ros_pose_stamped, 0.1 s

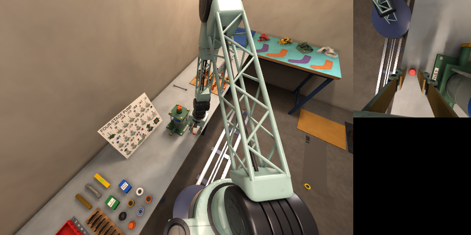R 563 38 829, 0 0 -100, 51 86 0, 42. Base. Head -2 55. Camera 53 207 1761, 58 -2 -82, -4 -100 0
pose: {position: {x: 0.5634, y: 0.0379, z: 0.8288}, orientation: {x: -0.262, y: -0.965, z: 0.000, w: 0.001}}
gripper: {position: 0.0419}
base: {forward: 0.0000, left: 0.0000, turn_left: 0.000}
head: {pan: -0.038, tilt: 0.955}

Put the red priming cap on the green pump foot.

pose: {position: {x: 0.5630, y: 0.0379, z: 0.8292}, orientation: {x: -0.262, y: -0.965, z: 0.000, w: 0.001}}
gripper: {position: 0.0139}
base: {forward: -0.0001, left: -0.0001, turn_left: 0.000}
